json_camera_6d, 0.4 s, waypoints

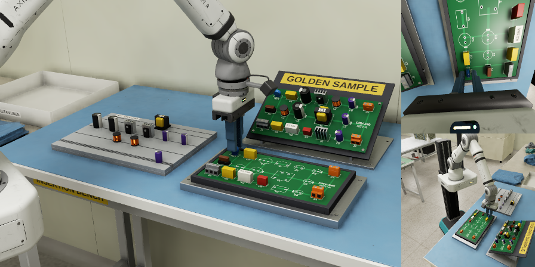R 76 23 1211, 4 92 38, -52 35 -78, 16. Base. Camera 553, -5 -92 -39
{"arm": {"position": [0.076, 0.023, 1.211], "rotation": [0.854, 0.166, -0.494, -0.519, 0.348, -0.781], "gripper": 0.016}, "base": [0.000, 0.000, 0.000]}

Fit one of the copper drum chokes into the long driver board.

{"arm": {"position": [0.028, -0.021, 1.216], "rotation": [0.858, 0.162, -0.487, -0.512, 0.351, -0.784], "gripper": 0.022}, "base": [0.000, 0.000, 0.000]}
